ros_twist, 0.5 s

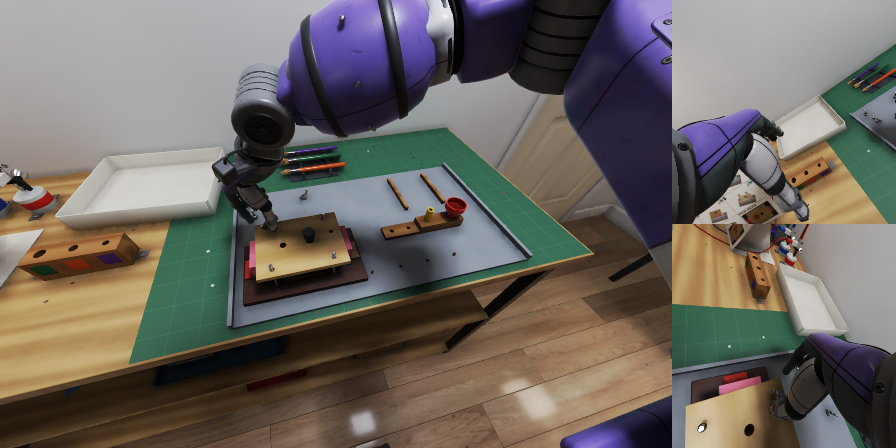R 503 45 98, -15 -14 -98, 69 69 -21, 28, tips 15 17 124, 15 77 125, 6 43 74, -10 40 66. L 477 353 328, 0 0 -100, -100 0 0, 96, tips 15 12 123, 21 -106 124, 4 -106 125, -13 -107 122. Base. Head -14 48. Camera 176 -19 425, 65 -16 -74, -24 -97 0

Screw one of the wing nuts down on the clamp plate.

right_twist: {linear: {x: -0.006, y: 0.019, z: -0.002}, angular: {x: 0.00, y: 0.00, z: 0.00}}
right_gripper: {position: 0.028}
right_thumb: {thumb_x: 0.000, thumb_y: 0.000, thumb_z: 0.000}
right_index: {index_x: 0.000, index_y: 0.000, index_z: 0.000}
right_middle: {middle_x: 0.000, middle_y: 0.000, middle_z: 0.000}
right_ring: {ring_x: 0.000, ring_y: 0.000, ring_z: 0.000}
left_twist: {linear: {x: 0.000, y: 0.000, z: 0.000}, angular: {x: 0.00, y: 0.00, z: 0.00}}
left_gripper: {position: 0.096}
left_thumb: {thumb_x: 0.000, thumb_y: 0.000, thumb_z: 0.000}
left_index: {index_x: 0.000, index_y: 0.000, index_z: 0.000}
left_middle: {middle_x: 0.000, middle_y: 0.000, middle_z: 0.000}
left_ring: {ring_x: 0.000, ring_y: 0.000, ring_z: 0.000}
cmd_vel: {linear: {x: 0.000, y: 0.000}, angular: {z: 0.000}}
head: {pan: 0.00, tilt: 0.00}
